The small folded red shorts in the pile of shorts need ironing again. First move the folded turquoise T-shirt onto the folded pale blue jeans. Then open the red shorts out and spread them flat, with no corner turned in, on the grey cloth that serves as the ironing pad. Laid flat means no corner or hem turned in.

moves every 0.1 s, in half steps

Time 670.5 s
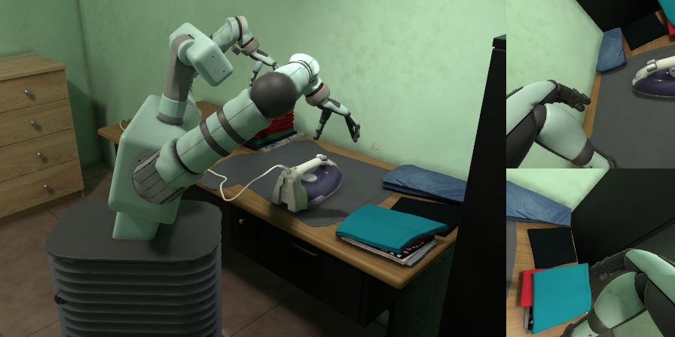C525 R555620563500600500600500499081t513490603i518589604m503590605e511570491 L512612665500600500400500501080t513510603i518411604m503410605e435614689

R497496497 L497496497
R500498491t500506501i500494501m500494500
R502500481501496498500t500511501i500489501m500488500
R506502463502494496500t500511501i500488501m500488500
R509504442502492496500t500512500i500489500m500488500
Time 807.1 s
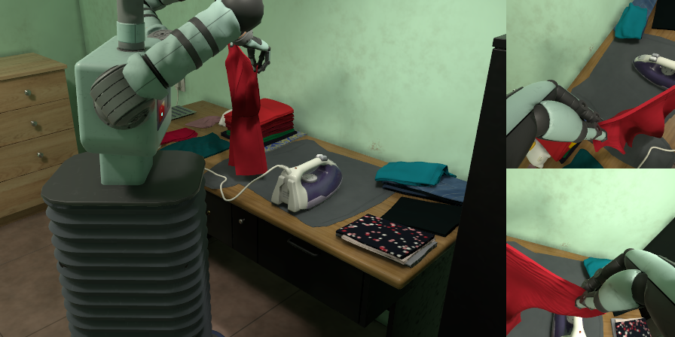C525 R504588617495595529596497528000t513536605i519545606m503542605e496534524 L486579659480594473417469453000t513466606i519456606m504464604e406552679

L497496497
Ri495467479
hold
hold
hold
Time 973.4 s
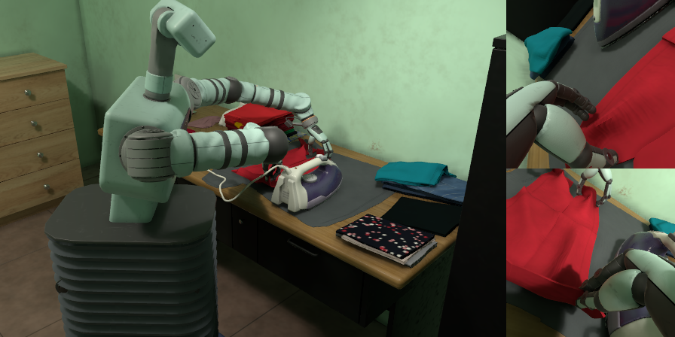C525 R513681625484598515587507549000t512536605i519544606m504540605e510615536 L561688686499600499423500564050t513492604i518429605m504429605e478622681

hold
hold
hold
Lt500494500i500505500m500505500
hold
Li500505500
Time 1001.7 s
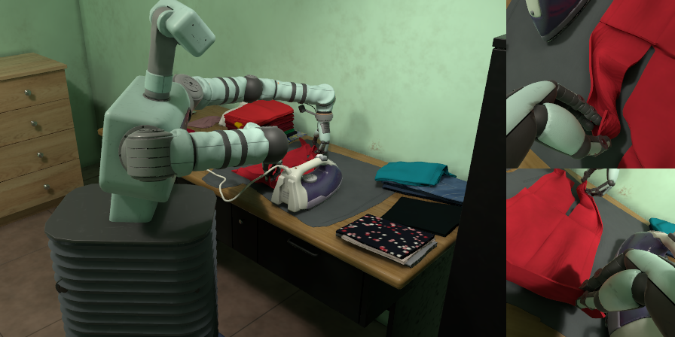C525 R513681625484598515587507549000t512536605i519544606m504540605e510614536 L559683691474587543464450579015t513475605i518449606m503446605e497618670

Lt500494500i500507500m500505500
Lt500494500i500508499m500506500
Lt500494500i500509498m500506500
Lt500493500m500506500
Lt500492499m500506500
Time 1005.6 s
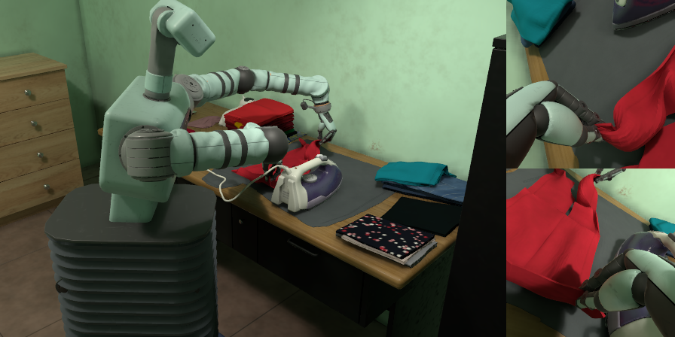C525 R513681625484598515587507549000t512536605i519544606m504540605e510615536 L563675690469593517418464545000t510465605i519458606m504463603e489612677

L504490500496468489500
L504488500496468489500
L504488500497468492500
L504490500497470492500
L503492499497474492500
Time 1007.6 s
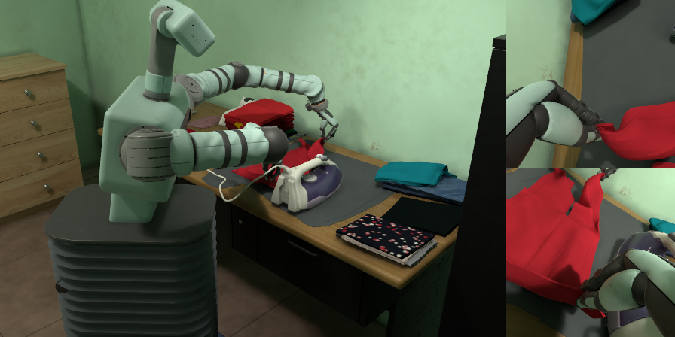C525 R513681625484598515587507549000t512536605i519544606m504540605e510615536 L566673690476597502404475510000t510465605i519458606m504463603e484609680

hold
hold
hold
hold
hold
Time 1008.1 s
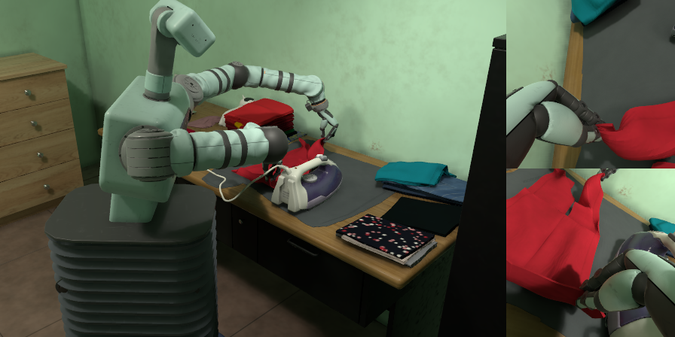C525 R513681625484598515587507549000t512536605i519544606m504540605e510615536 L566673690476597502404475510000t510465605i519458606m504463603e484609680

hold
hold
hold
hold
hold
hold
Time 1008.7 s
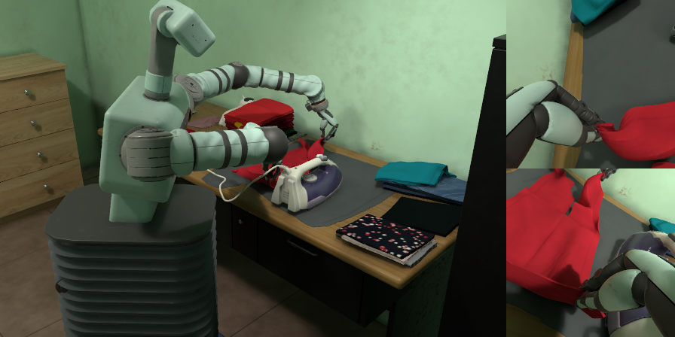C525 R513681625484598515587507549000t512536605i519544606m504540605e510615536 L566673690476597502404475510000t510465605i519458606m504463603e484609680

L501494498504498500500
L502494501508496502500
L505494502512494503500
L508494506517494506500
L509496509523492508500
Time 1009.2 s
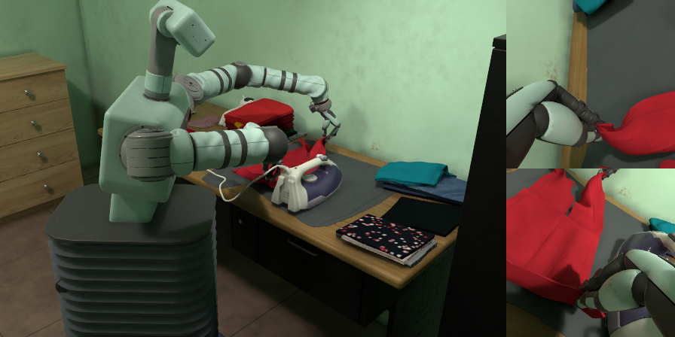C525 R513681625484598515587507549000t512536605i519544606m504540605e510615536 L568673692472595511404471503000t510465605i519458606m504463603e486609679

L510496511524490509500
L512498512526492510500
L509500515526492510500
L505500513523494508500
L504500511520496509500
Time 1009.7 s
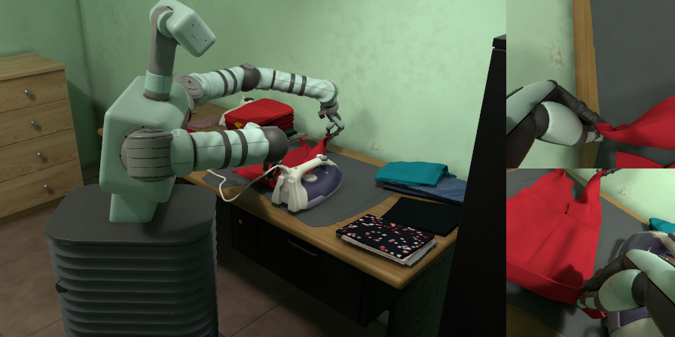C525 R513681625484598515587507549000t512536605i519544606m504540605e510615536 L571673697462588529407464489000t510465605i519457606m504463603e494609674

L501500507515496507500
L500498504509498504500
L497496501505500502500t509458470
hold
hold
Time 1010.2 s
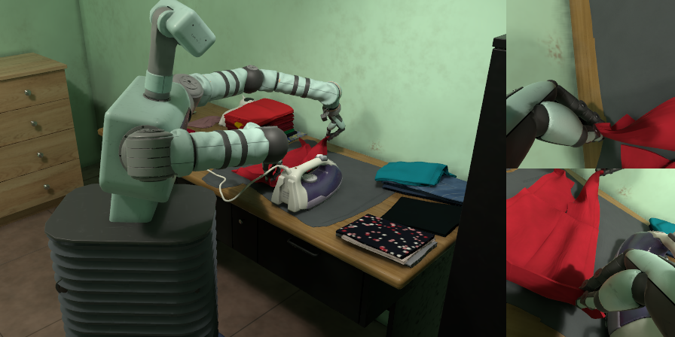C525 R513681625484598515587507549000t512536605i519544606m504540605e510614536 L571674698459585534409462485000t510464605i519457606m504463603e497610671

hold
hold
hold
hold
hold
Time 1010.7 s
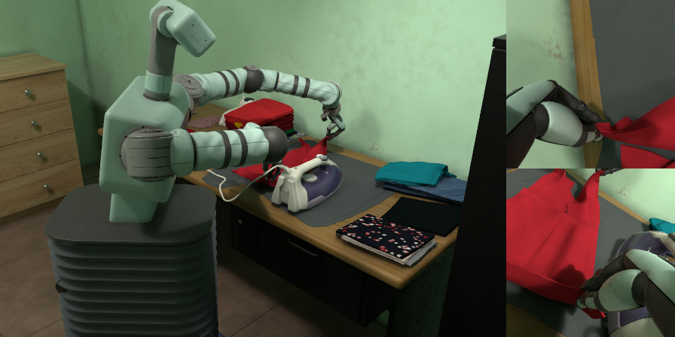C525 R513681625484598515587507549000t512536605i519544606m504540605e510615536 L571674698459585534409462485000t510464605i519457606m504463603e497610671

hold
L494494499504500502500
L489492504509502504500
L485490509513506506500
L479490512516508507500
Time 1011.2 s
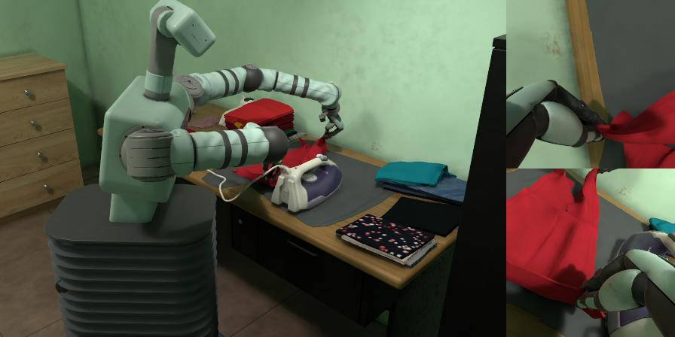C525 R513681625484598515587507549000t512536605i519544606m504540605e510615536 L569673700458581541410460485000t510464605i519457606m504463603e496609672

L479494512514506508500
L482500511510506507500e503496499
L489506506507504503500
L498508499
L503508493
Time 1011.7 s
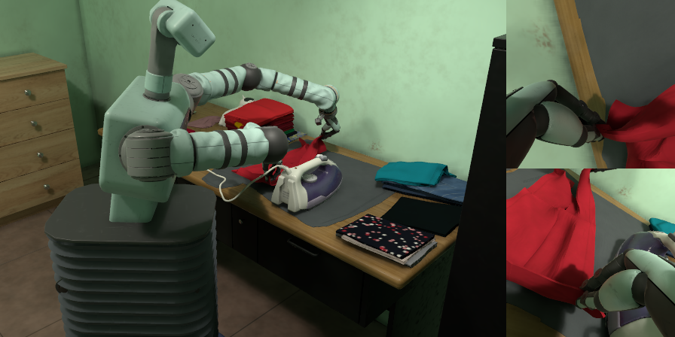C525 R513681625484598515587507549000t512536605i519544606m504540605e510615536 L567675703456576548411457485000t511464605i519457606m504463603e495609673

L508506488499498497500
L511506485497498497500
L512504483495498496500
L510504483494498495500
L508506486494498495500
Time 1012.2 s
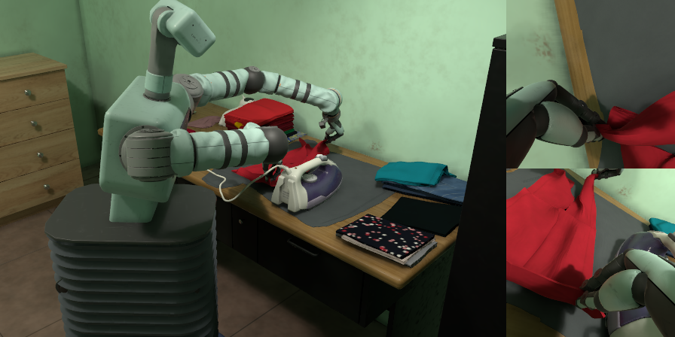C525 R513681625484598515587507549000t512536605i519544606m504540605e510615536 L570678699458579544410460485000t511464605i519457606m504463603e497611671

L508508486495498496500
L508508486495498496500
Ri495467479 L506504492495498496500
L501500494497498497500
L498498495
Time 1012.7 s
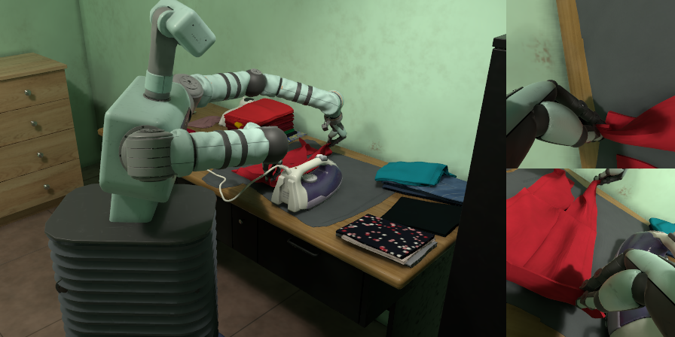C525 R513681625484598515587507549000t512536605i519544606m504540605e510615536 L573680697459582540409462485000t511464605i519457606m504463603e499613669

hold
hold
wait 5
L500496496497498497500
L503496493494498493500
L504498491490496489500
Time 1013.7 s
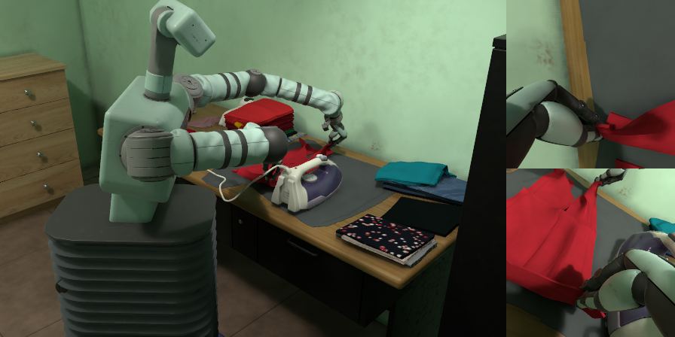C525 R513681625484598515587507549000t512536605i519544606m504540605e510615536 L574681696462584537408465485000t511464605i519457606m504463603e499613669

L506500487483494484500
L508500486482492481500
L508500486482492481500
L508504486483492484500
L510506487485492484500
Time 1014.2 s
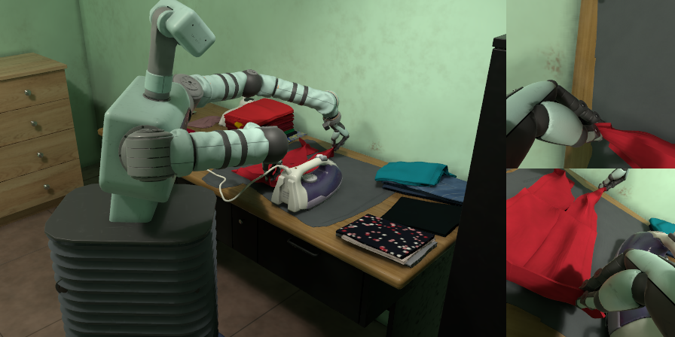C525 R513681625484598515587507549000t512536605i519544606m504540605e510615536 L577683692474594520404477483000t510464604i519457606m504463603e496614672

L509506489487492485500
L508506488489492486500
L505508489490492489500
L504510491491492491500
L506510492494494493500
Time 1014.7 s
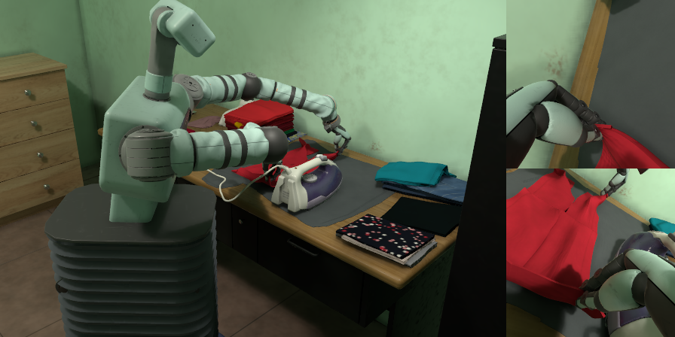C525 R513681625484598515587507549000t512536605i519544606m504540605e510615536 L580686690483598509404485477000t510464604i519457606m504463603e495616672

L504510491495496496500
L501506494496496498500
L500502496
hold
hold
hold
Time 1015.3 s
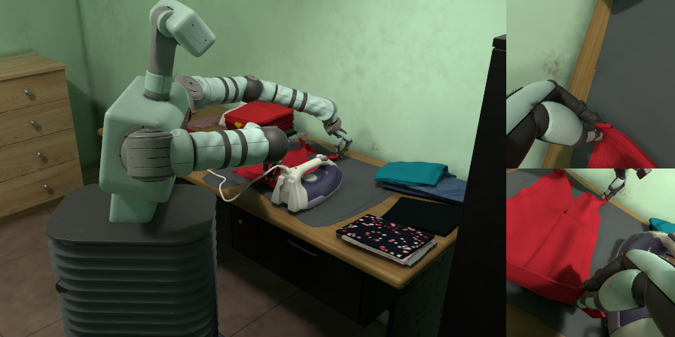C525 R513681625484598515587507549000t512536605i519544606m504540605e510615536 L581688689484598507404486475000t510464604i519457606m504463603e496618671

L500496496503504503500
L501498494505510509500
L502498492507514514500
L503498488511520518500
L506498487513522519500
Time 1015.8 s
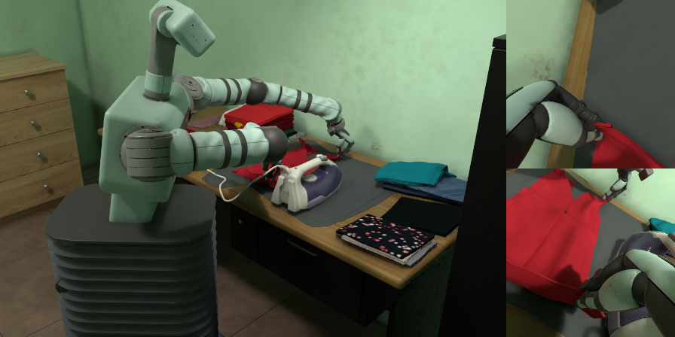C525 R513681625484598515587507549000t512536605i519544606m504540605e510615536 L582689688475596514404477485000t510464604i519457606m504463603e501620666

L505498489511520518500
L502498490510516516500
L500498491508512512500
L496498494504508506500
hold
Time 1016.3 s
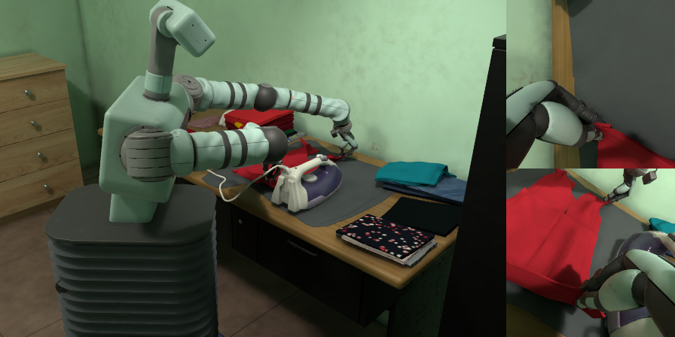C525 R513681625484598515587507549000t512536605i519544606m504540605e510615536 L583689687466590526406465496000t510463604i519457606m504463603e508622657

hold
hold
L497496497t509459471i494531480
Lt507469481i496523487m500503497
L498494495t503493496i498503497m500490501
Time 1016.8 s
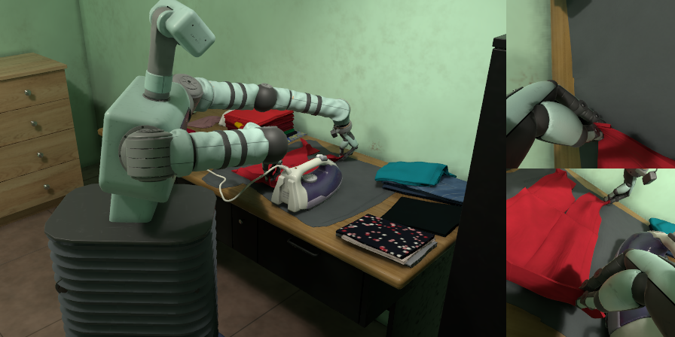C525 R513681625484598515587507549000t512536605i519544606m504540605e510615536 L583689687466590526406465496000t510463604i519457606m504462603e508622657

L500494496t502514501i499487500m500483503
L500494496t503518501i499481501m499482503
L500492496t504520501i499484499m500484503
L498492495t502511500i499490498m500488501
L498492495t500503500i500497499m500496500
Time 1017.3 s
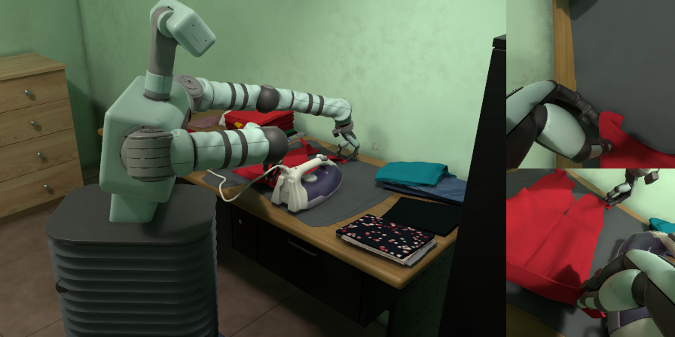C525 R513681625484598515587507549000t512536605i519544606m504540605e510615536 L584689686466590526406466496028t513481605i517439605m503441606e510622654

Lt500499500i500502500m500500499
L496492494m500502500
hold
hold
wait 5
L493490497t500505500i500495501m500495500
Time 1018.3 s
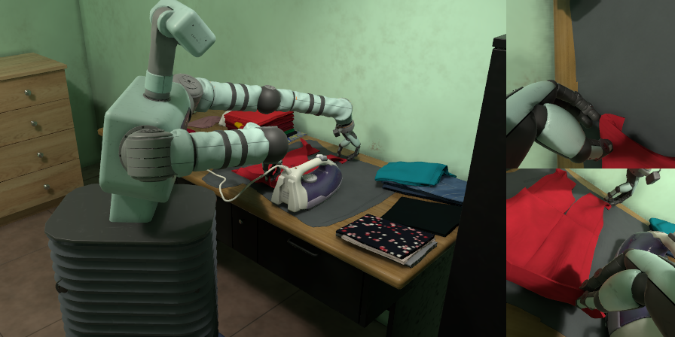C525 R513681625484598515587507549000t512536605i519544606m504540605e510615536 L585688686466590526406466496026t513480605i517441605m503441606e511622652

L495484498497500497500t500511500i500489501m500489500
L495476498496500494500t500516500i500485500m500485500
Ri495467479 L493472497494502493500t500518500i500483500m500482500
L490470498491504491500t500518499i500483499m500483499
L488470497489506491500
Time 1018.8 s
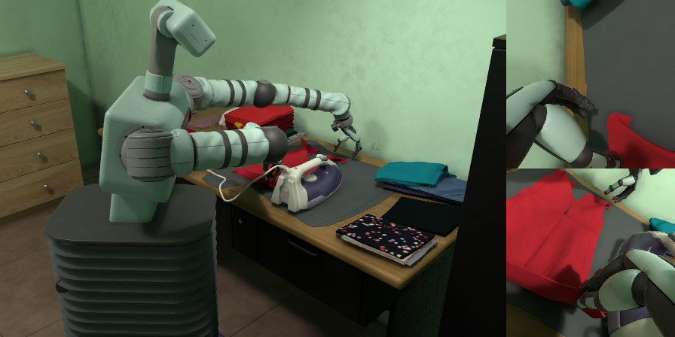C525 R513681625484598515587507549000t512536605i519544606m504540605e510614536 L585683686471593522404470499066t513500605i518421606m503421606e506619661

L486476498491508491500
L481484498490510493500t500503500
L478490496490512493500
L477492498490514493500
L476492500490514493500
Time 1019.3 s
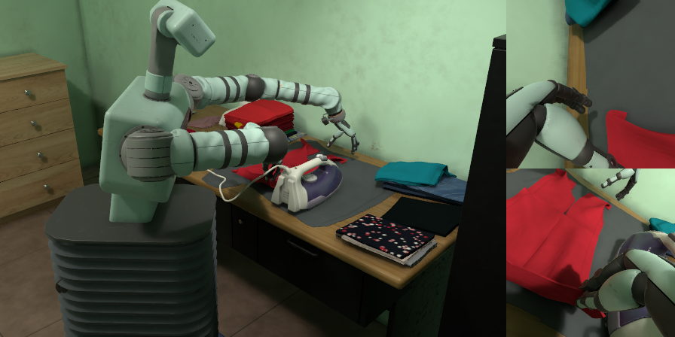C525 R513681625484598515587507549000t512536605i519544606m504540605e510615536 L581680686479597516403478512080t513507604i518415605m503415605e497617670

L477492498490514493500
L478492496489514495500
L477492498489512495500
L477494498490512493500e481500513
L479494497490514493500e484500510
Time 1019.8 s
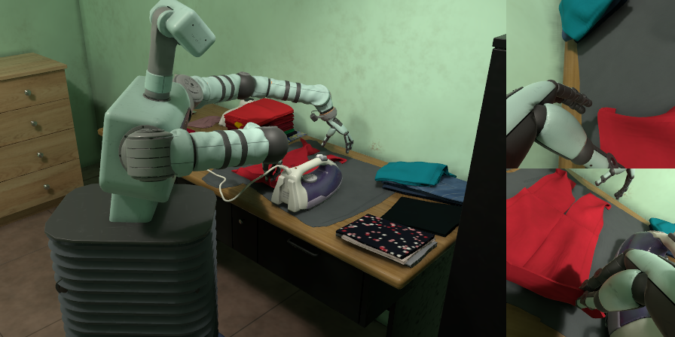C525 R513681625484598515587507549000t512536605i519544606m504540605e510614536 L576679686487599509405485526079t513507604i518415605m503415605e489617676

L480492500490512493500
L483494499491510496500
L487494499495508498500
L490496498496504498500
hold
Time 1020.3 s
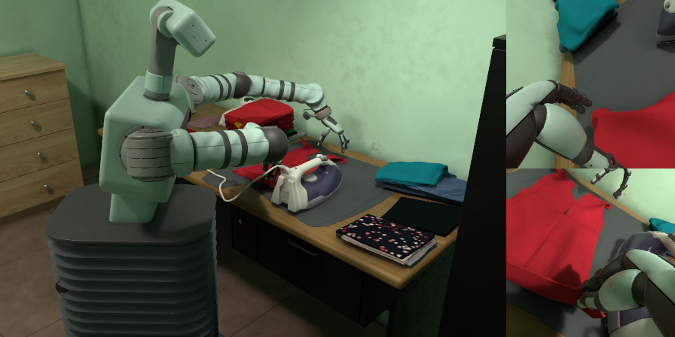C525 R513681625484598515587507549000t512536605i519544606m504540605e510615536 L572679686491600503407491535079t513507604i518415605m503415605e486617679

hold
hold
L495502496503500497500
L494512495510498493500
L492524494515496491500
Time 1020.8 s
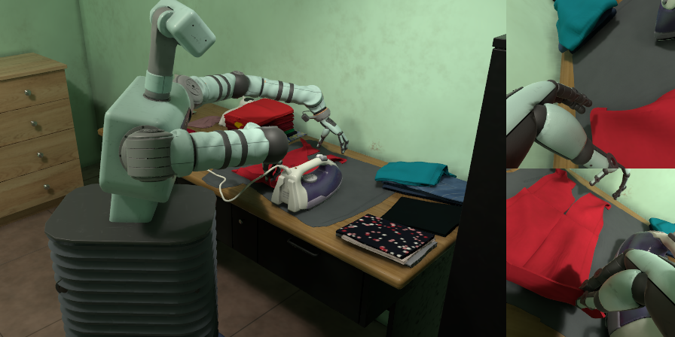C525 R513681625484598515587507549000t512536605i519544606m504540605e510615536 L572681686493600506406492534079t513507604i518415605m503415605e484617680

L493530492518494490500
L493530492515496491500
L495522496510498493500
L496514498
L499510497
